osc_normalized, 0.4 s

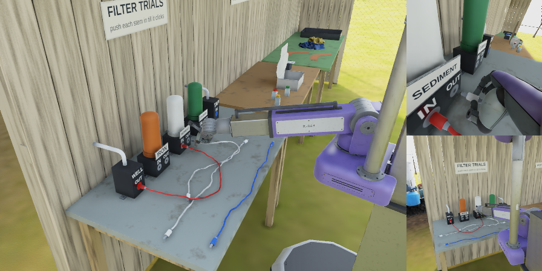R 742 189 35, 46 14 -88, 31 -95 1, 0, tips 17 36 104, 19 60 105, 7 32 68, -8 28 62, -17 31 55. Base. Camera -136 1237 837, 55 -68 -48, -78 -62 -1

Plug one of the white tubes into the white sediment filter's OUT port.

[0.004, 0.004, -0.005, 0.003, 0.002, 0.006, 1.00, 0.000, 0.000, 0.000, 0.000, 0.000, 0.000, 0.000, 0.005, 0.006, 0.000, 0.000, 0.000, 0.000, 0.000, 0.000, 0.000, 0.000, 0.000]
